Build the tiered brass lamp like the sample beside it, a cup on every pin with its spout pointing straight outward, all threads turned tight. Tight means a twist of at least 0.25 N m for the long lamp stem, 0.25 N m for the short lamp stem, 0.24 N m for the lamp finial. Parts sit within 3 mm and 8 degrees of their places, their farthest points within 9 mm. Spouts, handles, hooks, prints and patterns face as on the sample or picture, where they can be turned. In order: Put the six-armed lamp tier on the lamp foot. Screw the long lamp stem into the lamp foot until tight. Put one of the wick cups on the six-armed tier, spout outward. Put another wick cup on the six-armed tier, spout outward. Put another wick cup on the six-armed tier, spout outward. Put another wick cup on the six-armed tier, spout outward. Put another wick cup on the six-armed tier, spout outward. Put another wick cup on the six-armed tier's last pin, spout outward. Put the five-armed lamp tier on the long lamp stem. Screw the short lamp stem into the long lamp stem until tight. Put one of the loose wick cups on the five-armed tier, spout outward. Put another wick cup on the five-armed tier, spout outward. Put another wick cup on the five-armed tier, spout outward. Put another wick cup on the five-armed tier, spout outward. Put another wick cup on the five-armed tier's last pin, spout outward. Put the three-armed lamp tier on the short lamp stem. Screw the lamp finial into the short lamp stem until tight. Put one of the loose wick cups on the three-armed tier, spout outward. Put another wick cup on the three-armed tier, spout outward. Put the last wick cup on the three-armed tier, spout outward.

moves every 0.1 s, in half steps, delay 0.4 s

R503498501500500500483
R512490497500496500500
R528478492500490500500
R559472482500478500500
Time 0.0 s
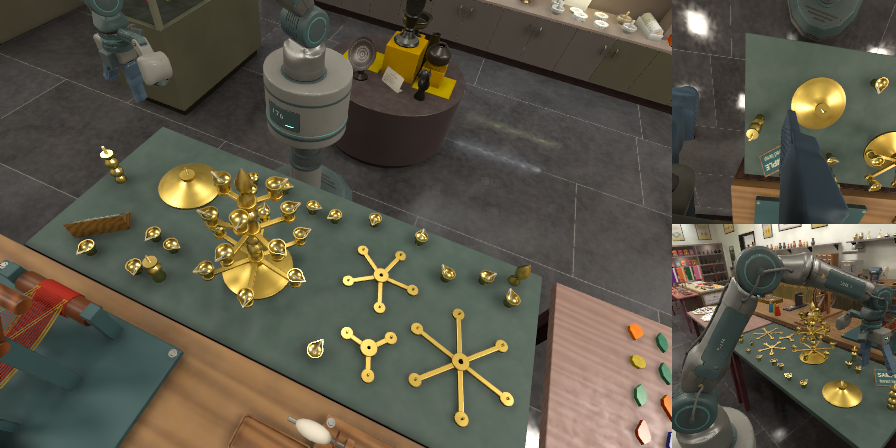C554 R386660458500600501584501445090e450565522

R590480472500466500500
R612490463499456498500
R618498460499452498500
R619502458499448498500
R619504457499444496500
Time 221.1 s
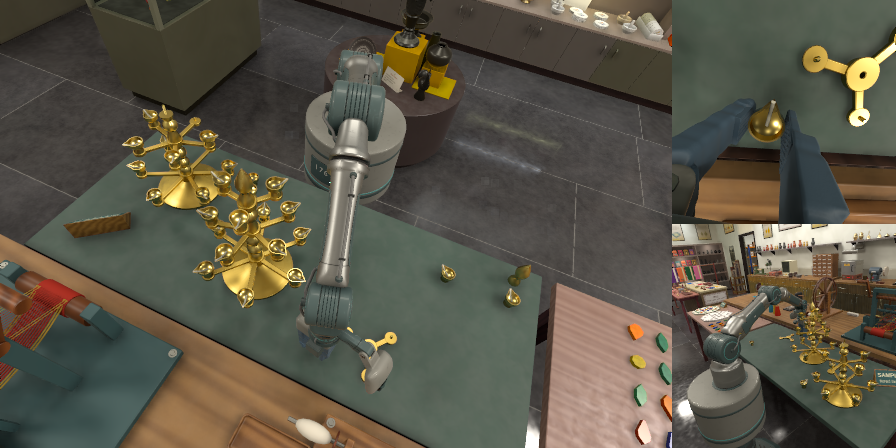C554 R515712311502600499582498443036e524608399

R517424604502480499500
R512426607503478501500
R507430610503478501500
R504434613502478499500
R493438615502480499500
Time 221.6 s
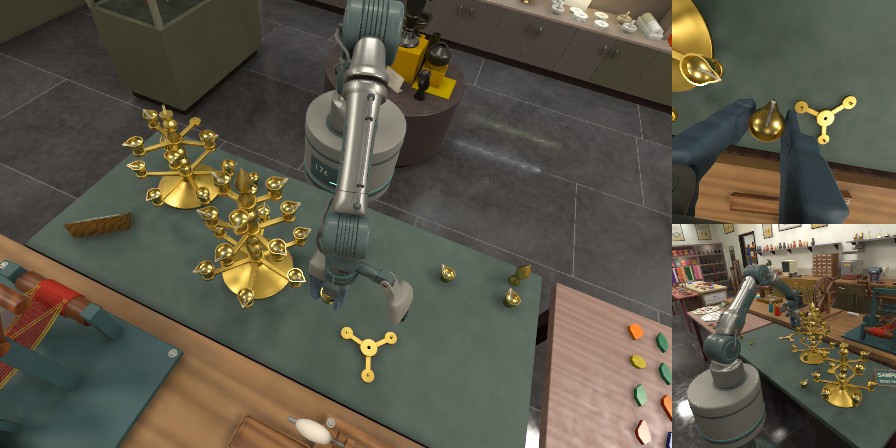C554 R521690334502600498590497456036e527578419

R483444616502482499500
R471450615504484501500
R459456614504486501500
R445464611502490500500
R434472607502494500500
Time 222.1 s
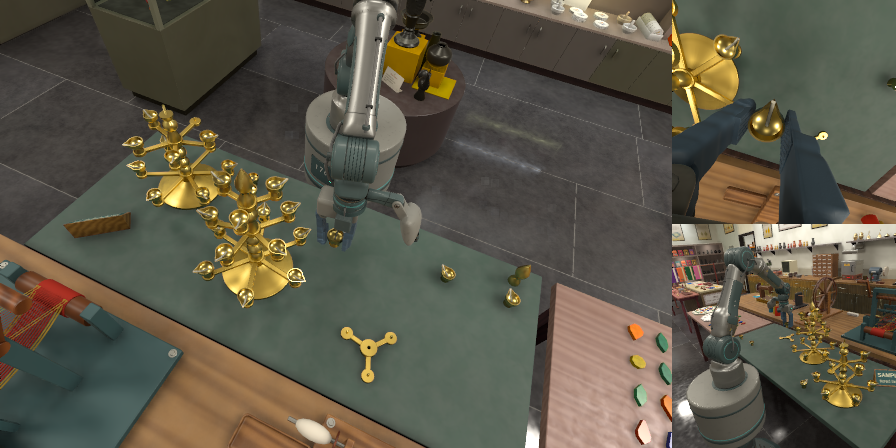C554 R522673362502600498597498474036e529559445

R425480601
R418486596
R411492592502504502500
R404496587502506502500
R400500583502508502500
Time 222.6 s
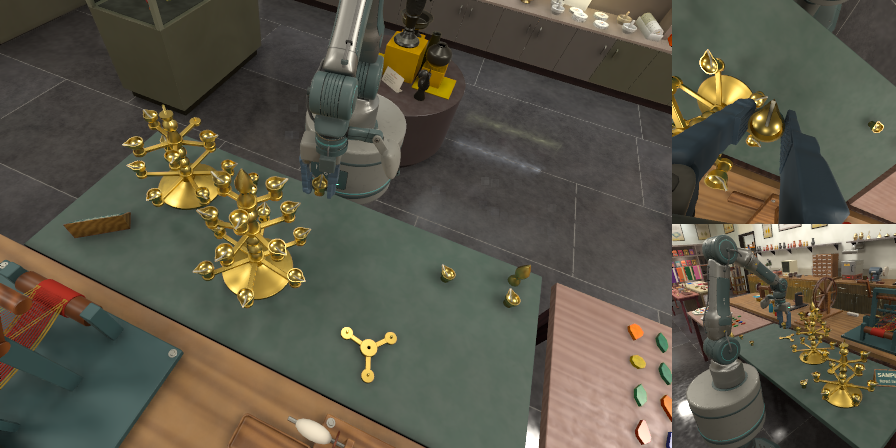C554 R511663390502600498599497485036e529549471

R398502579502508502500
R396502577503510504500
R393502575503510504500
R391502571503510503500
R391504569502510501500
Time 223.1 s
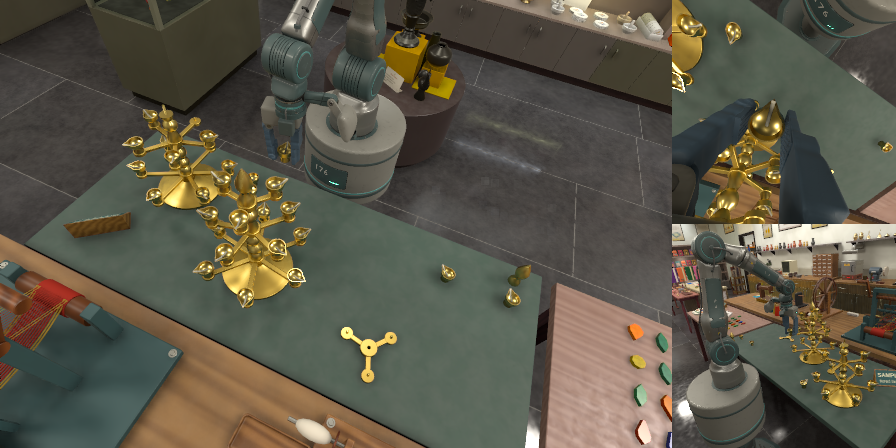C554 R488661413503600499598497482036e529547483

R392502569501510502500
R391500572501510504500
R392500572503508503500
R392502570503508501500
R393508567503508501500
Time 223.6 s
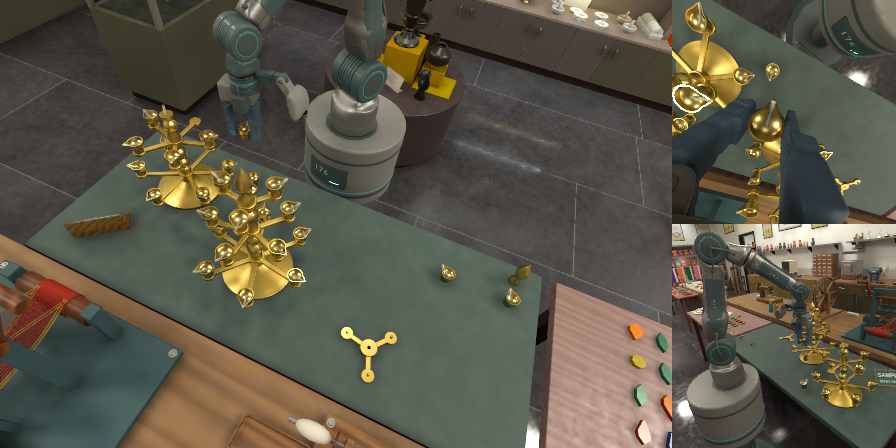C554 R461663432503600499596497473036e523548483

R401514564501508504500
R428522547
R456526530
R479518512
R493506505
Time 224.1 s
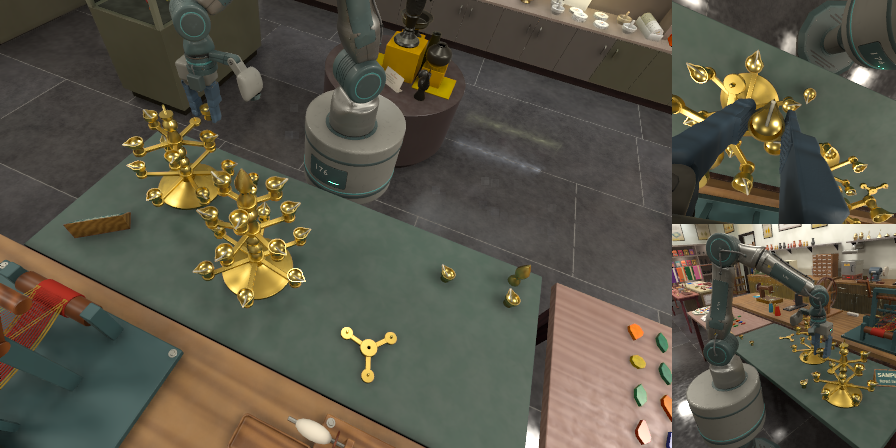C554 R434664449503600499594496466036e508551481

hold
hold
hold
hold
R504498499
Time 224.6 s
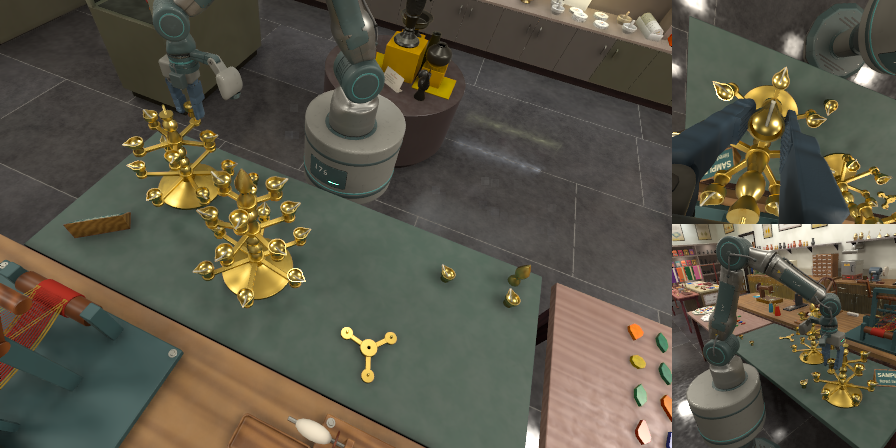C554 R423669456502600499593498464036e499554481

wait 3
R504500499499502498500
R504504499
R504508499
R504508500500502500500
R504510500
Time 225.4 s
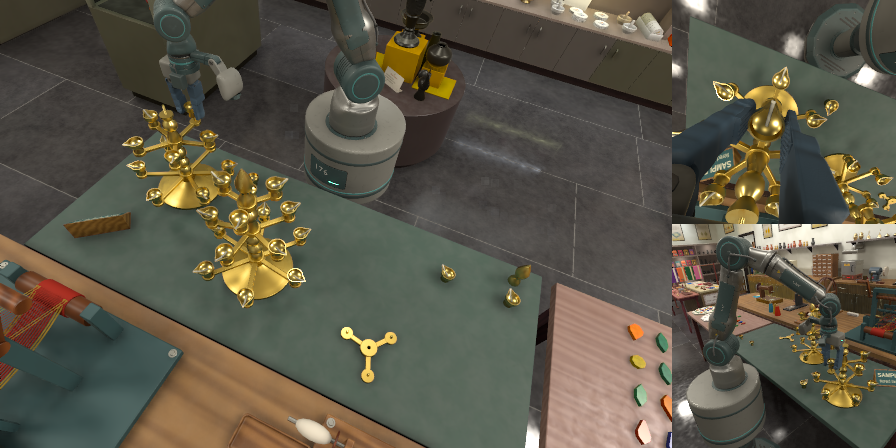C554 R423669456502600499593498464036e499554481

R503512501
R503512501
R503510501
hold
R503502501
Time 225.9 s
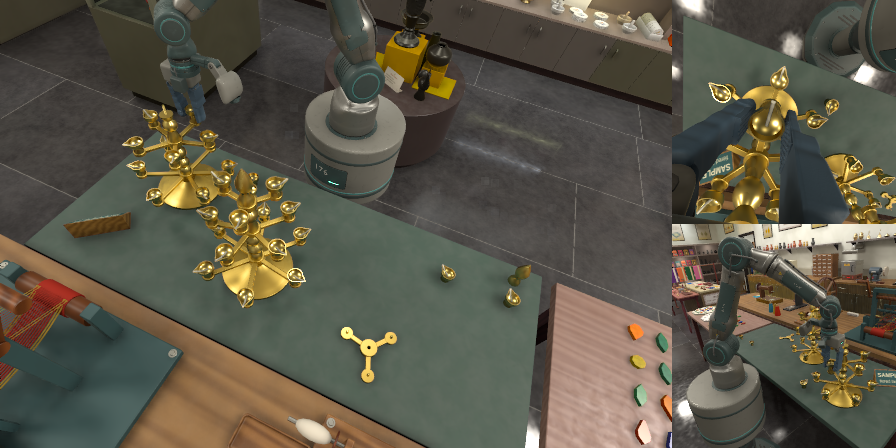C554 R423672456503600499593497463036e498554480

hold
hold
R503500501500500500511
hold
R504500500
R508498499
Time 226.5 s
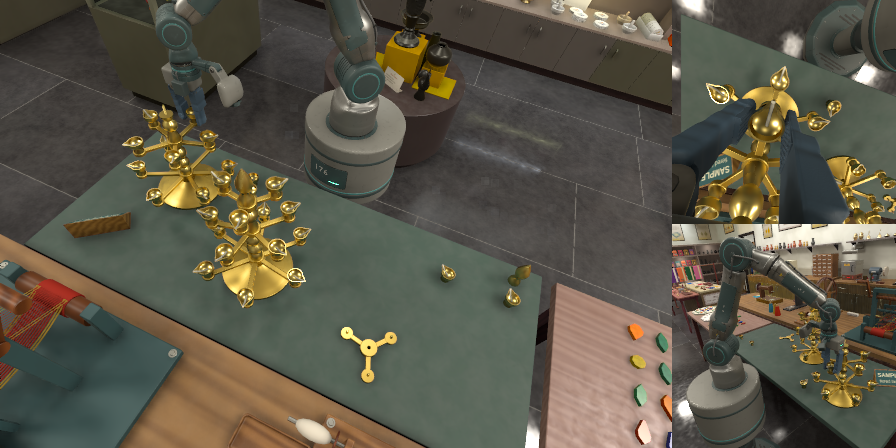C554 R423674456502600499593498463036e496555480

hold
hold
hold
R502472499
R504448499500500500511
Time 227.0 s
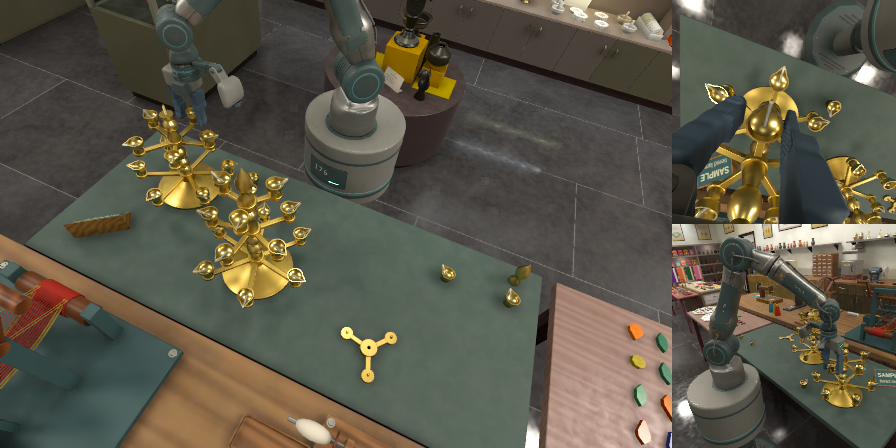C554 R424674456502600499593497463047e497555480

R510430494498496501500
R522428485500490500500
R544426464499480498500
R567426444499470498500
R582430429500464500500
